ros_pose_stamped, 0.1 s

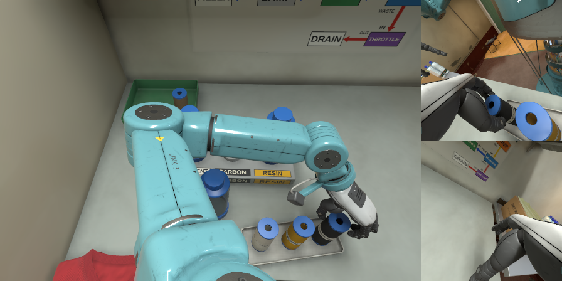R 460 -105 258, 0 0 -100, 100 0 0, 96, tips 15 -12 123, 21 106 124, 4 106 125. L 352 125 119, 1 0 -100, 0 100 0, 50, tips 15 -16 124, 21 -80 125, 4 -81 125. Base. Camera 71 256 671, 48 32 -82, 53 -85 -2
right_pose: {position: {x: 0.4604, y: -0.1054, z: 0.2579}, orientation: {x: -0.707, y: -0.707, z: 0.000, w: 0.000}}
right_gripper: {position: 0.0960}
right_thumb: {thumb_x: 0.0150, thumb_y: -0.0120, thumb_z: 0.1231}
right_index: {index_x: 0.0212, index_y: 0.1056, index_z: 0.1243}
right_middle: {middle_x: 0.0040, middle_y: 0.1063, middle_z: 0.1253}
left_pose: {position: {x: 0.3521, y: 0.1246, z: 0.1194}, orientation: {x: -0.001, y: 1.000, z: -0.002, w: 0.003}}
left_gripper: {position: 0.0497}
left_thumb: {thumb_x: 0.0153, thumb_y: -0.0158, thumb_z: 0.1243}
left_index: {index_x: 0.0209, index_y: -0.0801, index_z: 0.1254}
left_middle: {middle_x: 0.0040, middle_y: -0.0809, middle_z: 0.1249}
base: {forward: 0.0000, left: 0.0000, turn_left: 0.000}

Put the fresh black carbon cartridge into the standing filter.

left_pose: {position: {x: 0.3522, y: 0.1246, z: 0.1154}, orientation: {x: -0.001, y: 1.000, z: -0.002, w: 0.003}}
left_gripper: {position: 0.0379}
left_thumb: {thumb_x: 0.0153, thumb_y: -0.0218, thumb_z: 0.1243}
left_index: {index_x: 0.0209, index_y: -0.0711, index_z: 0.1254}
left_middle: {middle_x: 0.0039, middle_y: -0.0709, middle_z: 0.1249}
base: {forward: 0.0001, left: -0.0001, turn_left: 0.000}
